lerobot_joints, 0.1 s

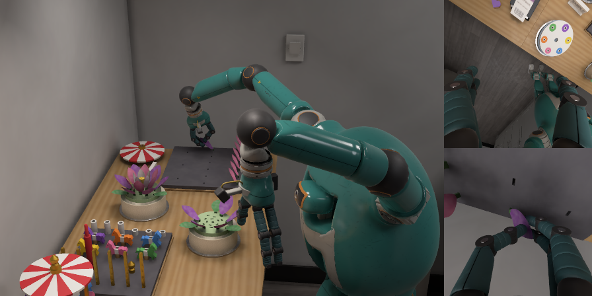R joints 89 107 -125 59 -69 71 156, 170 -807 65, -33 -18 -92, 92 -27 -28, 0, tips 0 6 137, 12 18 148, -12 17 148. L joints 141 67 -109 52 -60 114 -79, 489 375 440, 0 1 -100, 0 -100 -1, 126, tips 0 75 145, 12 -74 147, -12 -74 147. Torso joints 473. Base. Camera 914 1305 1148, -32 -84 -45, -93 37 -2
{"right_j1.pos": 89.1, "right_j2.pos": 107.4, "right_j3.pos": -125.4, "right_j4.pos": 58.7, "right_j5.pos": -69.4, "right_j6.pos": 70.7, "right_j7.pos": 156.4, "right_grip.pos": 0, "right_thumb_x.pos": 0.0, "right_thumb_y.pos": 5.7, "right_thumb_z.pos": 137.1, "right_index_x.pos": 11.5, "right_index_y.pos": 18.2, "right_index_z.pos": 147.9, "right_middle_x.pos": -11.5, "right_middle_y.pos": 17.4, "right_middle_z.pos": 147.7, "left_j1.pos": 141.2, "left_j2.pos": 67.4, "left_j3.pos": -109.0, "left_j4.pos": 52.3, "left_j5.pos": -59.7, "left_j6.pos": 114.1, "left_j7.pos": -78.7, "left_grip.pos": 100, "left_thumb_x.pos": 0.0, "left_thumb_y.pos": 75.1, "left_thumb_z.pos": 145.4, "left_index_x.pos": 11.5, "left_index_y.pos": -74.1, "left_index_z.pos": 146.5, "left_middle_x.pos": -11.5, "left_middle_y.pos": -74.1, "left_middle_z.pos": 146.5, "t1.pos": 473.3, "forward.pos": 0.0, "left.pos": 0.0, "turn_left.pos": 0.0}

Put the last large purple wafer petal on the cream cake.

{"right_j1.pos": 89.2, "right_j2.pos": 107.5, "right_j3.pos": -125.4, "right_j4.pos": 58.7, "right_j5.pos": -69.5, "right_j6.pos": 70.8, "right_j7.pos": 156.4, "right_grip.pos": 0, "right_thumb_x.pos": 0.0, "right_thumb_y.pos": 8.2, "right_thumb_z.pos": 135.2, "right_index_x.pos": 11.5, "right_index_y.pos": 14.3, "right_index_z.pos": 146.8, "right_middle_x.pos": -11.5, "right_middle_y.pos": 14.0, "right_middle_z.pos": 146.7, "left_j1.pos": 141.2, "left_j2.pos": 67.4, "left_j3.pos": -109.0, "left_j4.pos": 52.3, "left_j5.pos": -59.7, "left_j6.pos": 114.1, "left_j7.pos": -78.7, "left_grip.pos": 100, "left_thumb_x.pos": 0.0, "left_thumb_y.pos": 75.1, "left_thumb_z.pos": 145.4, "left_index_x.pos": 11.5, "left_index_y.pos": -74.1, "left_index_z.pos": 146.5, "left_middle_x.pos": -11.5, "left_middle_y.pos": -74.1, "left_middle_z.pos": 146.5, "t1.pos": 473.3, "forward.pos": 0.0, "left.pos": 0.1, "turn_left.pos": 0.0}
